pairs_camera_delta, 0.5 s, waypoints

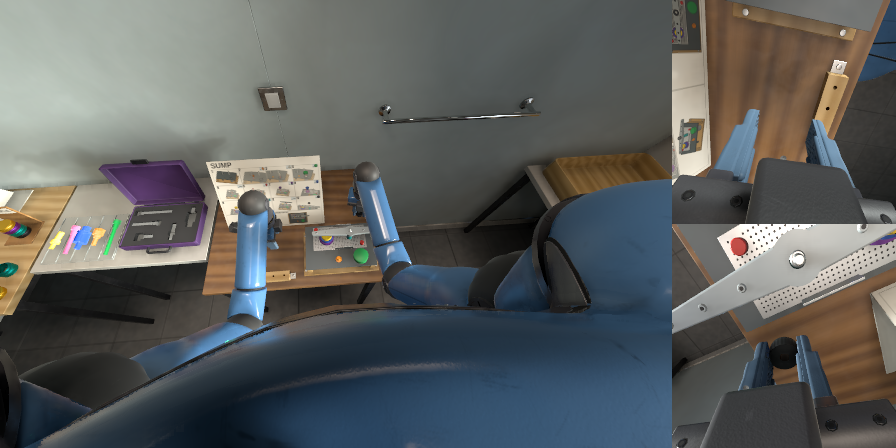R 91 -46 880, 0 46 89, -98 -15 8, 26. L -218 52 802, 0 47 88, 8 88 -47, 49. Base. Camera 905, 0 -47 -89

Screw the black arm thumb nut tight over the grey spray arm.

R: position x=-36 y=+50 z=-51 rotation rx=-0.7 ry=-4.2 rz=-7.8 grip=-25 | L: position x=+0 y=+0 z=+0 | base forward=+0 left=+0 turn_left=+0.0
